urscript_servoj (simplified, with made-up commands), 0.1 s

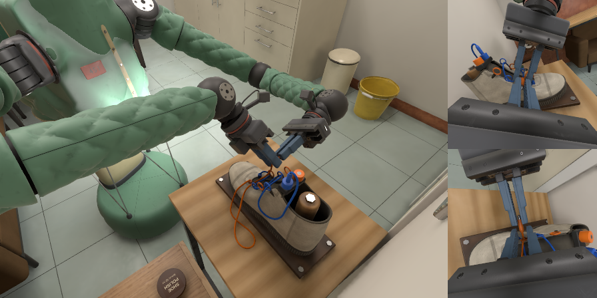R joints 108 36 -108 119 -124 64 18, 775 -20 124, 64 17 -75, 76 -28 59, 19. L joints 52 32 -44 95 -54 67 -97, 785 11 126, -22 -96 -17, -77 28 -58, 8. Torso joints 495. Camera 905 -391 582, -40 55 -73, 83 56 -4
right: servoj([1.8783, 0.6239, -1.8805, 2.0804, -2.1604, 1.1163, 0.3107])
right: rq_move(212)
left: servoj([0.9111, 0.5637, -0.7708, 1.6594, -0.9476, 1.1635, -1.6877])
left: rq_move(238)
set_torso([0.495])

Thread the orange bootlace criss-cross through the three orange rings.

right: servoj([1.8775, 0.6223, -1.8809, 2.0808, -2.1623, 1.1181, 0.3127])
right: rq_move(255)
left: rq_move(254)
